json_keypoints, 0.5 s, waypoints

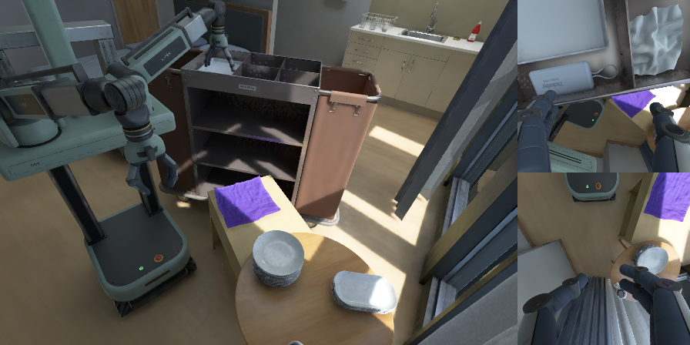R 590 40 1113, 9 4 -99, 0 100 4, 45, tips 0 -32 145, 12 30 147, -12 30 147. L 10 625 1158, 1 2 -100, 91 41 1, 126, tips 0 75 145, 12 -74 146, -12 -74 147. Camera 1126 -103 1594, -56 52 -64, 65 76 6
{"right": {"points": [578.4, 34.9, 1232.3, 589.7, 7.3, 1111.6, 589.6, 71.9, 1114.2], "thumb": [0.0, -31.6, 145.5], "index": [11.5, 30.4, 146.7], "middle": [-11.5, 30.0, 146.7]}, "left": {"points": [8.9, 621.9, 1277.7, 76.4, 654.1, 1158.8, -57.1, 594.9, 1156.7], "thumb": [0.0, 75.4, 145.5], "index": [11.5, -74.1, 146.4], "middle": [-11.5, -74.1, 146.5]}}

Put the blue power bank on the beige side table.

{"right": {"points": [578.3, 34.9, 1232.6, 589.6, 7.4, 1111.9, 589.4, 71.9, 1114.5], "thumb": [0.0, -31.7, 145.9], "index": [11.5, 30.7, 146.7], "middle": [-11.5, 29.8, 146.8]}, "left": {"points": [-74.3, 608.3, 1269.1, -16.4, 652.7, 1149.0, -132.3, 563.7, 1149.1], "thumb": [0.0, 75.2, 145.9], "index": [11.5, -74.0, 146.5], "middle": [-11.5, -74.6, 146.7]}}
